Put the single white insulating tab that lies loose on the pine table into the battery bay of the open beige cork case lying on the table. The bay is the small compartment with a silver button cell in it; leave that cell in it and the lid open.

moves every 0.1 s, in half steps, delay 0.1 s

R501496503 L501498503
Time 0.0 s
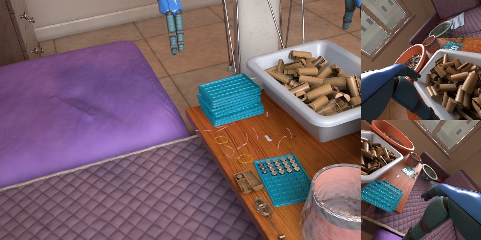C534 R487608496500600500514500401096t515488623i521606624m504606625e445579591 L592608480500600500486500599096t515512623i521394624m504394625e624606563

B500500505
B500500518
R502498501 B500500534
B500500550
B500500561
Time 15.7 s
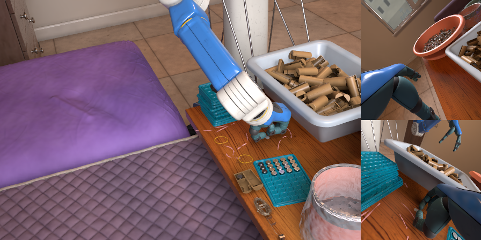C534 R536653448490597524590499543000t518535606i519555608m507544566e494580494 L632608500500600500451500587096t515512623i521394624m504394625e632606589

R487466480491502496500t501502499i500498499m500501499
R480462464483506494500m500500501
R472462448476508490500m500500502
R467468435470510488500t500502499m500500502
R463474424467510486500
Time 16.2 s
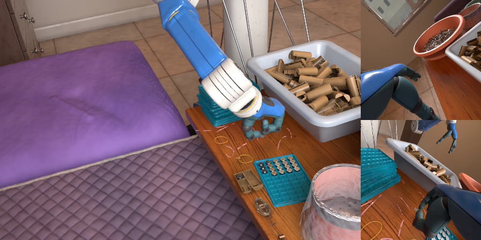C534 R531645437497600508592500539000t518535606i519555608m507544567e488577494 L632608500500600500451500587096t515512623i521394624m504394625e632606589

R462482419464512487500
R461488416464512487500
R463494422465512490500
R468498433469510491500
R476500448474508494500
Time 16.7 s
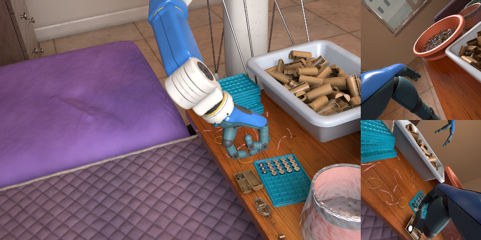C534 R522643415507598479596500530000t518535606i519555608m507544567e488574493 L632608500500600500451500587096t515512623i521394624m504394625e632606589

R484500465482506496500t500503499i500497499
R489498481489504499500m500500501
hold
R500496500498500499500
hold
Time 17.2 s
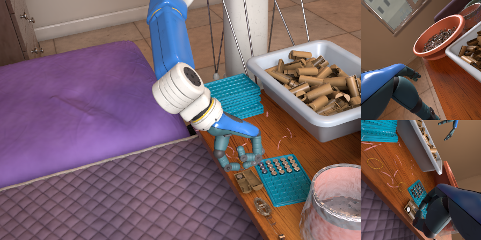C534 R519644410508595470596500527000t518535606i519555609m507544568e489574492 L632608500500600500451500587096t515512623i521394624m504394625e632606589

hold
R500498504490500497500
R498498508480500495500
R497500512469500491500
R498500513459500489500
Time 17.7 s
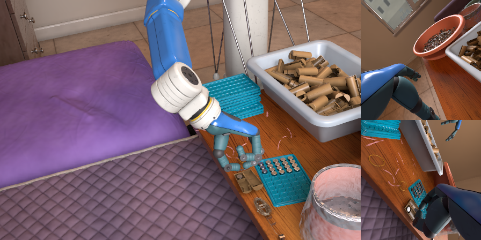C534 R519644410511591459596500527000t518535606i519555609m507544568e484578498 L632608500500600500451500587096t515512623i521394624m504394625e632606589

R498506517452500485500
R498508517450500484500
R496508513457500488500
R497506510466500492500
R498504508477500493500
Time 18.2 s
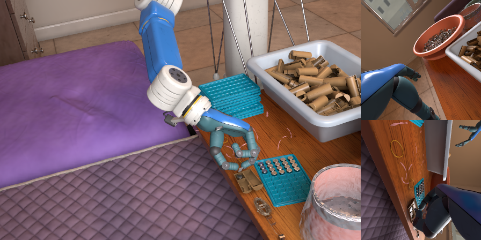C534 R519645412520568429596500527000t518535606i519555609m507544568e479589515 L632608500500600500451500587096t515512623i521394624m504394625e632606589

R499506506485500495500
R500502504492500498500
R500502504
R500500504
R500502504
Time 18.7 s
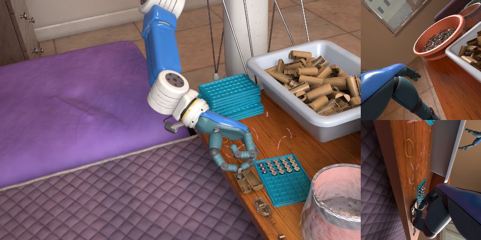C534 R519647413521562424596501527000t518535606i519555609m507544568e480591518 L632608500500600500451500587096t515512623i521394624m504394625e632606589

R501502503
R501502503
R501500503
R501500503
hold
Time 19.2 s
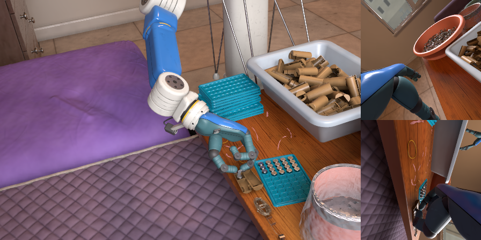C534 R518648413521562424596500527000t518535606i519555609m507544568e481592518 L632608500500600500451500587096t515512623i521394624m504394625e632606589

hold
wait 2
Rt500502499
Rt500501499i500499499
Rt500499500i500501500
Rt500497500i500503500
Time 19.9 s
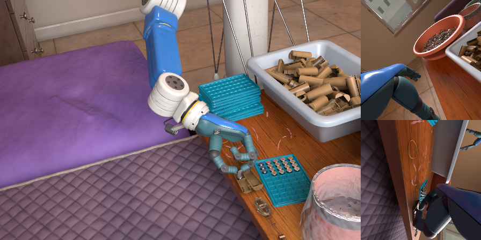C534 R519648413521562424596500527000t518535606i519555608m507544568e481592518 L632608500500600500451500587096t515512623i521394624m504394625e632606589

Rt500495502i499505500
Rt500497500i499507500m500500502
hold
Rm500500502
Rm500500502
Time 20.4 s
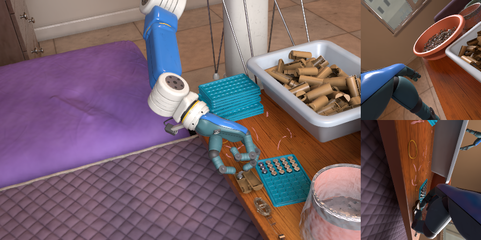C534 R519648413521562424596500527007t518531606i518563608m507544570e481592518 L632608500500600500451500587096t515512623i521394624m504394625e632606589

Ri500500499m500500502
Rm500500502
Rm500500502
hold
Rm500500502
R500494504
R498488508e488494503
R497476512504500502500
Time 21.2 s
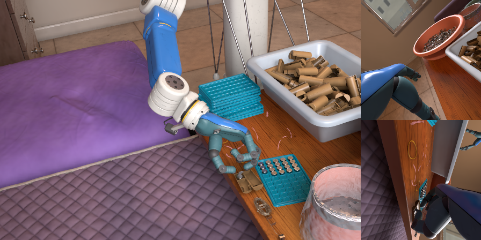C534 R518648413521562424596501527007t518531606i518563608m507544574e480591519 L632608500500600500451500587096t515512623i521394624m504394625e632606589

R496460518510500503500
R494448522518500504500
R494440526528500507500
R494436526533500509500
R496436522535498510500
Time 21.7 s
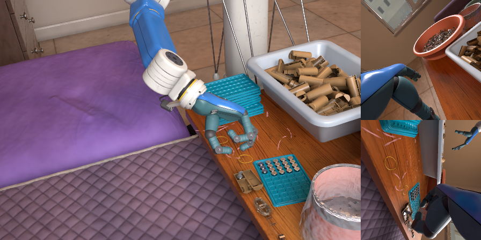C534 R517636419517576437596501527007t518531606i518563608m507544574e469583518 L632608500500600500451500587096t515512623i521394624m504394625e632606589

R496442518533498509500
R497452514528500507500
R497468510520500505500
R499482506
hold
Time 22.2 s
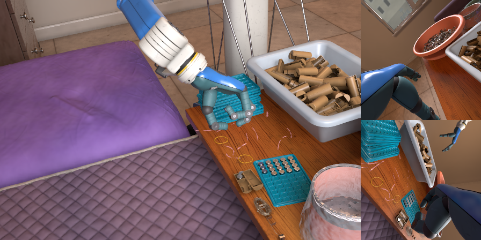C534 R516627423513588454596501527007t518531606i518563608m507544574e465575513 L632608500500600500451500587096t515512623i521394624m504394625e632606589

hold
hold
hold
hold
hold
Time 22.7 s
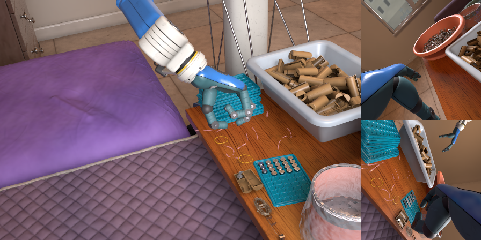C534 R516627423513588454596500527007t518531606i518563608m507544574e465575513 L632608500500600500451500587096t515512623i521394624m504394625e632606589

hold
hold
hold
hold
hold
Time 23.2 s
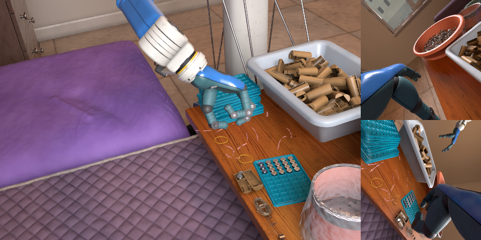C534 R516627423513588454596500528007t518531606i518563608m507544574e465575513 L632608500500600500451500587096t515512623i521394624m504394625e632606589

done
